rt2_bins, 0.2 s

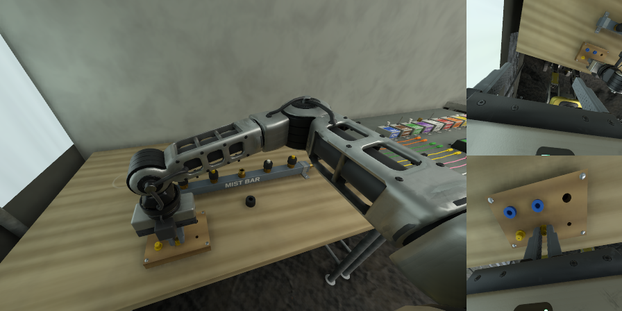R 353 29 42, 0 0 -100, -8 -100 0, 11. L 380 299 373, 0 0 -100, 0 -100 0, 110. Base. Head -20 34. Camera 123 -31 416, 77 -28 -57, -34 -94 0

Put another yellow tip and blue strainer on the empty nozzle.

0 128 128 133 128 128 128 238 128 128 128 128 128 128 0 128 128 128 128 128
